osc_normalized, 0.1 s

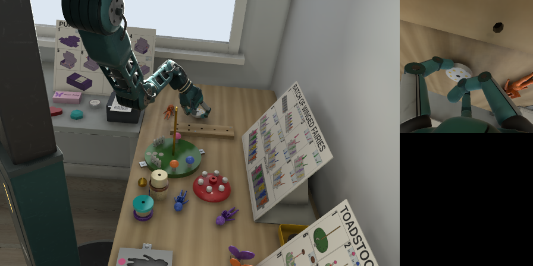R 567 196 13, 36 11 -93, -50 86 -9, 50, tips 0 -36 145, -19 -11 99, -37 21 156. Base. Camera -238 -715 785, 56 60 -58, 77 -63 10

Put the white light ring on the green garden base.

[-0.003, 0.008, 0.101, 0.000, 0.000, 0.000, 0.52, 0.000, 0.000, 0.000, 0.000, 0.000, 0.000, 0.000, 0.000, 0.000, 0.000, 0.000, 0.000]
